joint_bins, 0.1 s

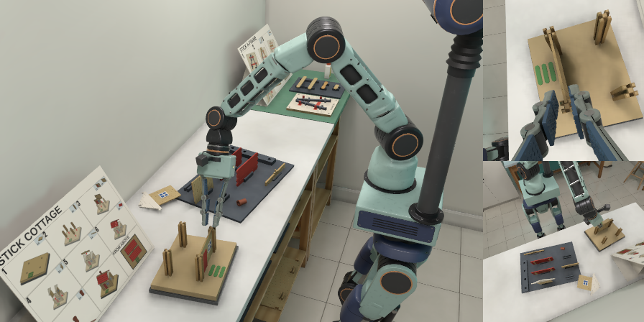R joints -27 34 -10 104 48 48 67, 474 294 150, -7 47 -88, 99 13 0, 18. Torso joints 428. Base. Camera -6 1289 1023, 31 -79 -53, -93 -36 0

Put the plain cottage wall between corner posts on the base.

134 128 127 126 127 133 125 33 128 128 128 128
